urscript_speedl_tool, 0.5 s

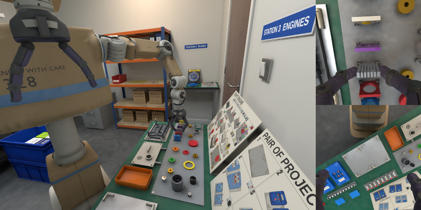R -227 59 319, 0 100 0, 75 0 66, 126, tips 0 -74 146, 0 74 147. L 104 470 807, 1 100 0, 96 -1 -28, 32, tips 0 25 146, 0 -24 147. Base. Camera 1287, -2 34 94, 100 7 0

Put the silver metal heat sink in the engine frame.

speedl(in_tool([0.000, 0.000, 0.000, 0.00, 0.00, 0.00]), a=5) # right
rq_move(0) # right
set_thumb([0.000, 0.000, 0.000]) # right
set_index([0.000, 0.000, 0.000]) # right
speedl(in_tool([0.003, -0.008, -0.039, 0.00, 0.00, 0.00]), a=5) # left
rq_move(223) # left
set_thumb([0.000, -0.010, -0.003]) # left
set_index([0.000, 0.013, -0.005]) # left
set_base([0.000, 0.000, 0.000])
